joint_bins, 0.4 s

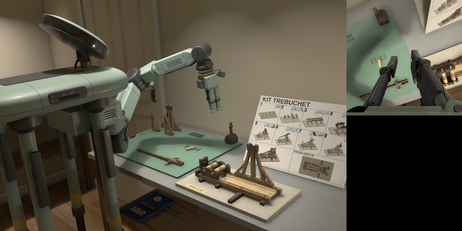R joints -37 116 65 101 66 101 -51, 655 -171 1062, 16 -7 -98, -37 -93 0, 28. Torso joints 589. Base. Camera -460 -1110 1454, 65 71 -28, 71 -69 -8

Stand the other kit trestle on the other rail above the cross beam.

94 130 137 118 135 130 96 60 128 128 128 128
